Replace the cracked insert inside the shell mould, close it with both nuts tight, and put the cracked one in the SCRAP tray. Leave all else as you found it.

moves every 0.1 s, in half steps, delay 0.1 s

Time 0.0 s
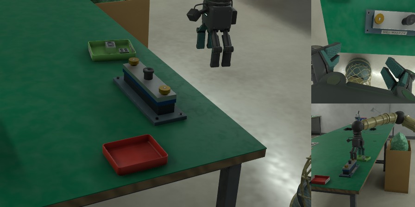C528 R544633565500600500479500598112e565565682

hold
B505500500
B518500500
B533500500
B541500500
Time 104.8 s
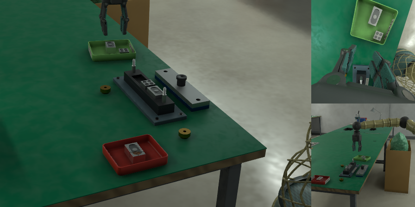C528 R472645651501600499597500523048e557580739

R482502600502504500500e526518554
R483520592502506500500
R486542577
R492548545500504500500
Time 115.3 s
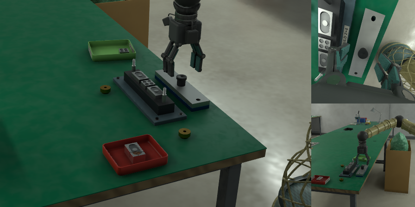C528 R527659600500600500590500544080e548577716

R500548498
R500540498
R500532500
R500526500
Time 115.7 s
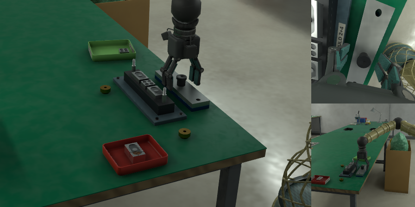C528 R527671600501600500590500544080e546583714

R502514500
hold
R500500500
R500500500500500500460
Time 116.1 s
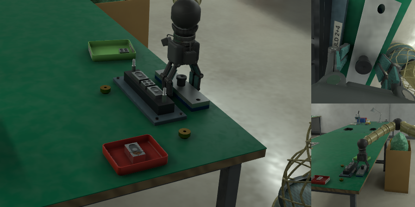C528 R527673600500600500590500544080e545584714

R500500500500500500460
R500498500500500500460
R500500498500500500460
R500498498500500500490
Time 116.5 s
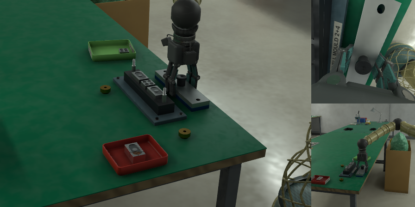C528 R527673600500600500590500544058e545584714

R500498498500500500490
R500498500500500500490
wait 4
R500476498
R500452498e507480507
R502424498e511468511
R500404498e513462507
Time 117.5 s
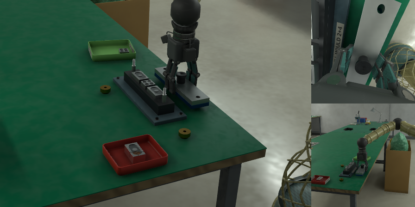C528 R527670600501600500590500544058e546582714

R487400493
R471406484
R447430470
R428456458
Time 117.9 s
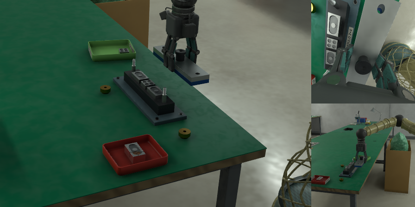C528 R523648598501600500590500544058e548573712

R416480454
R418494456
R441512469
R466526481
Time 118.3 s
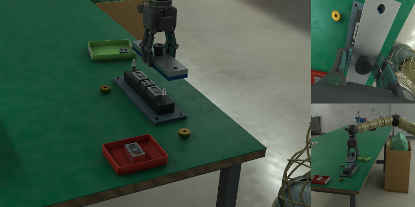C528 R505646589501600500590499544058e544575700

R485520493
hold
hold
hold
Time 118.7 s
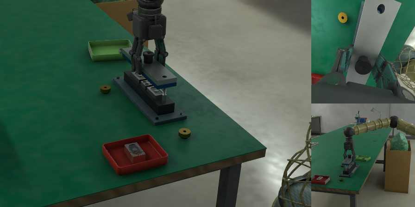C528 R502650587501600500590500544058e544577698

R502494500
hold
hold
R504494500
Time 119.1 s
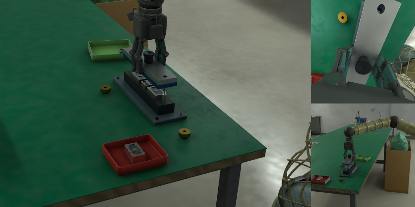C528 R502650587500600500590500544058e544576698

hold
hold
hold
R500502500
R500512500
